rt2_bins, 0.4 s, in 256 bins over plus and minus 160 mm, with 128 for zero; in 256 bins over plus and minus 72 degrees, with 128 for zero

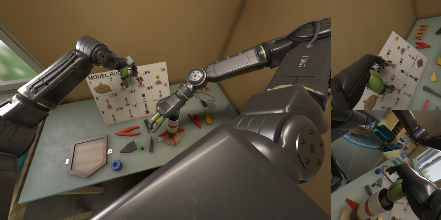R 281 -171 211, 0 28 -96, 0 96 28, 96, tips 15 -13 123, 24 106 124, 6 106 125, -10 40 66, -22 39 60. L 536 -150 275, -1 0 -100, -62 78 0, 62, tips 15 -8 125, 24 -85 126, 7 -85 126, -10 -40 66, -22 -39 60. Base. Camera 82 -42 674, 46 -31 -83, -56 -83 0

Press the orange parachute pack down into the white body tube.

0 129 131 128 128 128 128 0 127 129 129 128 128 128 128 128 128 128 128 128 128 128 128 128 128 128 128 128 128 90 128 128 128 128 128 128 128 128 128 128 128 128 128 128 128 128 128 128
